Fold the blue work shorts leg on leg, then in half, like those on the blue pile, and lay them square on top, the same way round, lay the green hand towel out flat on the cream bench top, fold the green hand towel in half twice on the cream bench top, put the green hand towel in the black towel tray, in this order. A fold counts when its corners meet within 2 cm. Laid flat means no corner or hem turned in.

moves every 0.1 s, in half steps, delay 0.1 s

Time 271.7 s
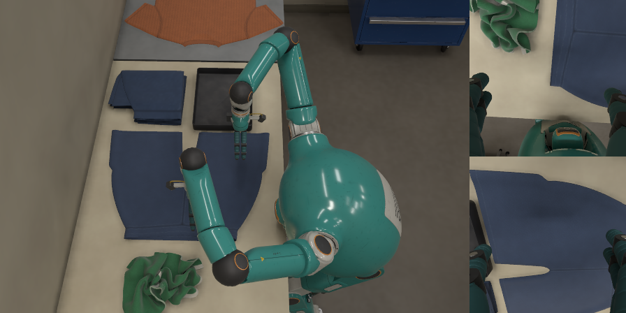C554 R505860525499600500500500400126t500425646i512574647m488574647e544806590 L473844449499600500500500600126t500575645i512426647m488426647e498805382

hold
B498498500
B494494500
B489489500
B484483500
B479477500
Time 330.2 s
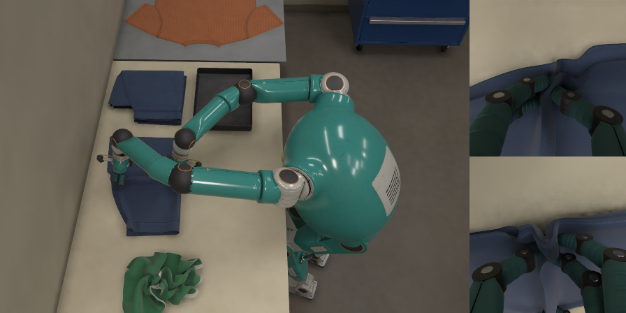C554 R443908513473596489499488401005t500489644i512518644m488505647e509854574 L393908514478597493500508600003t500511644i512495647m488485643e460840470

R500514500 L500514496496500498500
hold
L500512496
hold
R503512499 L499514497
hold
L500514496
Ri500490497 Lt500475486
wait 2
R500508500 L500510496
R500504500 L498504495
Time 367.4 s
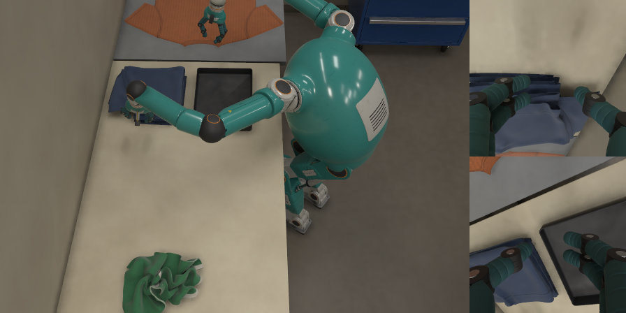C554 R476863661482598500592517465035t500473645i512526647m488525646e542830706 L409883570486594530401486498046t500538646i512474647m488475647e482833514

L496494524495500498500t500488500i500512500m500511500
L497494527493500497500t500488500i500505500m500505500
L497494527493500497500t500488500i500505500m500505500
L496496529495500498500t500488500i500503500
L497498527495500498500t500494498i500507498m500507498
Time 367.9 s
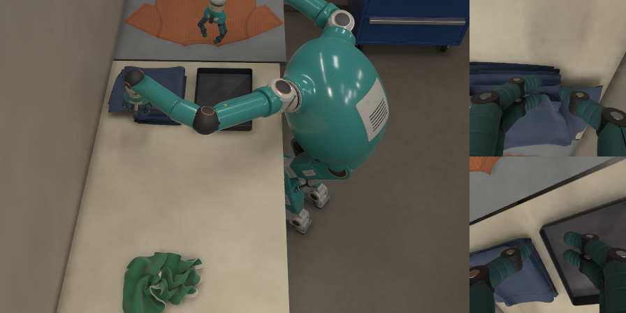C554 R476863661482598500592517465035t500473645i512526647m488525646e542830706 L408881577489596524401489499017t500520646i512486647m488486647e477831521

L497498527495500498500t500497500i500502500m500501500
L497498527495500498500t500494498i500505499m500504499
L497500527493500497500t500487495i500509497m500509497
L497502527493500497500t500499500i500500499m500501500
L497502527493500497500t500503502i500496501m500496501e487488534
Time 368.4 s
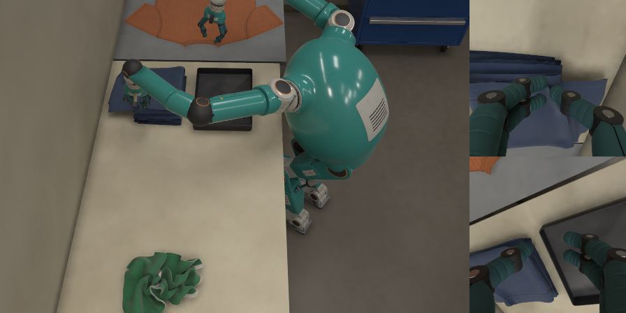C554 R476863661482598500592517465035t500473645i512526647m488525646e542830706 L407881584491598519400491499002t500510644i512492646m488492646e472829529

L497502527493500497500
R500500500 L496502529492500499500
L497506527493500497500
L497508525493500497500
L497510525493500497500
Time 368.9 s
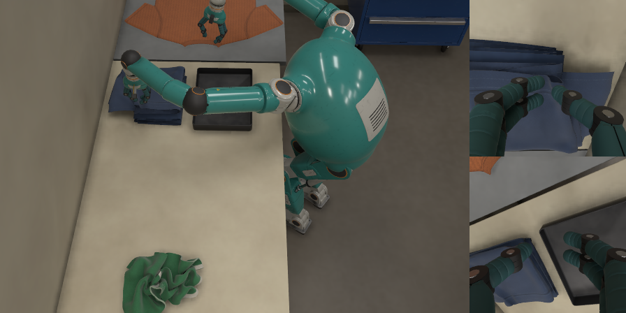C554 R476863661482598500592517465035t500473645i512526647m488525646e542830706 L406882592495599511400495500008t500513646i512488647m488488646e468827539

L497510525495500498500
L497510525495500498500
L497510525493500497500
L497512525493500497500
L497514525495500498500
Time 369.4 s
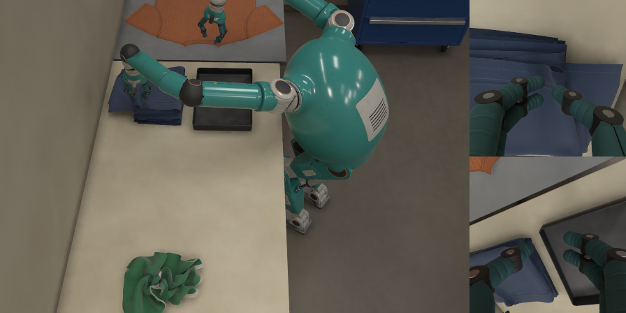C554 R476863661482598500592517465035t500473645i512526647m488525646e542830706 L406885598498600505400498500008t500513646i512488647m488488646e465827548

L497512521495500498500
L499510517495500498500
L499508513
L498506510497500501500
hold
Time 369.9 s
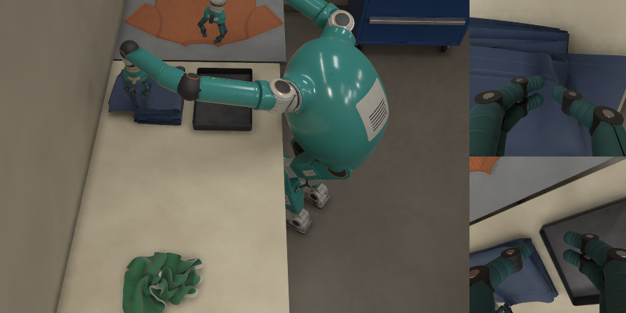C554 R476863661482598500592517465035t500473645i512526647m488525646e542830706 L405888603500600500400500500008t500513646i512488647m488488646e463829556

hold
hold
L498500504500506500500t500506500i500494500m500494500
L496500509499512502500
L492500514499516506500
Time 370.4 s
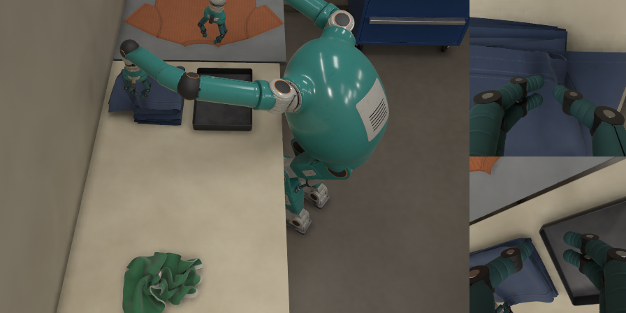C554 R476863661482598500592517465035t500473645i512526647m488525646e542830706 L405888604500600500400500503013t500516646i512486647m488486646e463829557

L488498517500520509500i500497500
L487498518498526510500
L486500522497530512500
L485500524499532513500
L485500524499532513500
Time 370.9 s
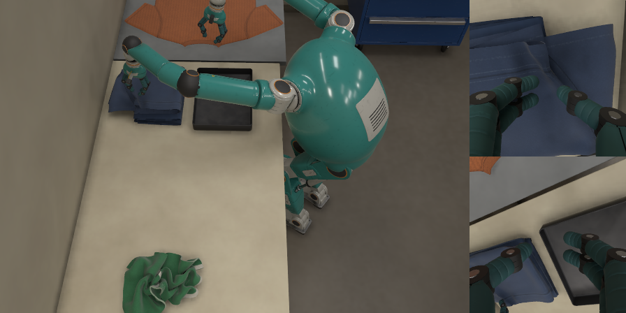C554 R476863661482598500592517465035t500473645i512526647m488525646e542830706 L401888610490600499404491526020t500519646i512482647m488482646e462829560

L485500524499530513500
L485500524499530513500
L483500523499532513500e500494509
L485500524499532513500
L485500524499530513500
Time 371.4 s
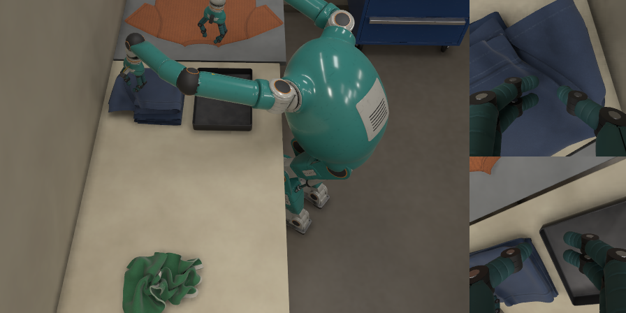C554 R476863661482598500592517465035t500473645i512526647m488525646e542830706 L396887616479598503418481554020t500519646i512482647m488482646e462829563

L484502521499530513500
L483500523499532513500
L486498522497532512500
L486498522499530513500
L483500523499530513500
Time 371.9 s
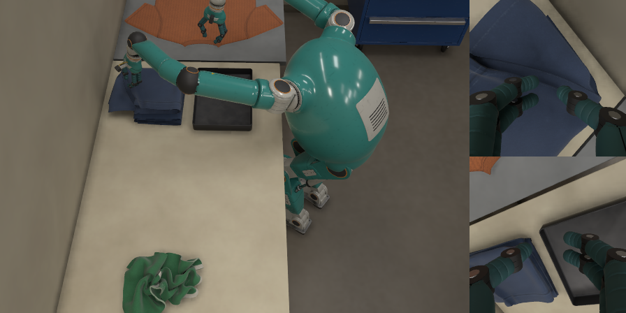C554 R476863661482598500592516465035t500473645i512526647m488525646e542830706 L392887623469595508440474576020t500519646i512482647m488482646e462829564

L483500523499532513500
L485500524499532513500
L484500521499530513500
L483500523499530513500
L483500523499532513500
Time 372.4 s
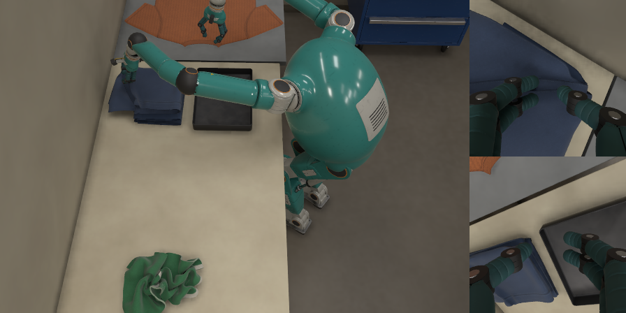C554 R476863661482598500592517465035t500473645i512526647m488525646e542830706 L387887629461591517469470590020t500519646i512482647m488482646e461831565

L486500522499532513500
L486500520500528511500
L488500517499522508500
L491502511499516506500
L493500510500512504500
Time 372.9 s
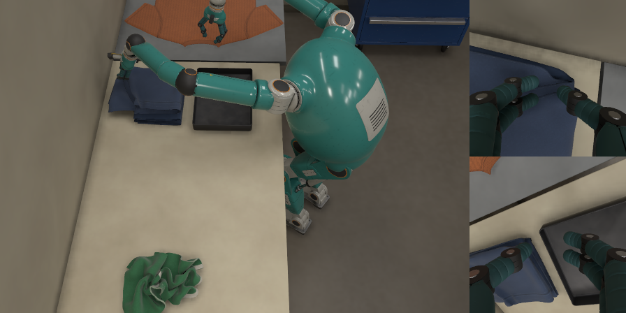C554 R476863661482598500592517465035t500473645i512526647m488525646e542830706 L383887634458587525494470595020t500519646i512482647m488482646e460834567

L496498505
L499500502499502502500
hold
L500500500500500500500
hold
hold
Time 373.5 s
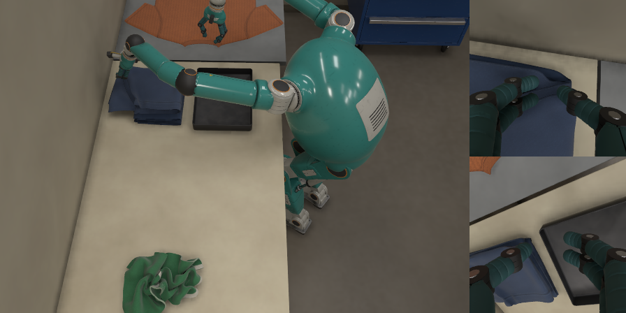C554 R476863661482598500592517465035t500473645i512526647m488525646e542830706 L382887636458586528501470595020t500519646i512482647m488482646e460835568

L500504500
L500510500
L500512500
L500512500
L500512500
L499512502
